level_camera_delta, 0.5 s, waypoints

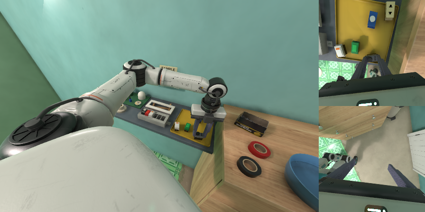R 503 278 -363, 0 100 0, 60 0 -80, 128. L 202 440 336, 0 100 -1, 98 0 -18, 39. Base. Head 53 38. Camera 1342, 0 62 79, 100 0 0

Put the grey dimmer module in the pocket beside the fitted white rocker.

R500500500 L498468501500498500490 B500500500 E500500
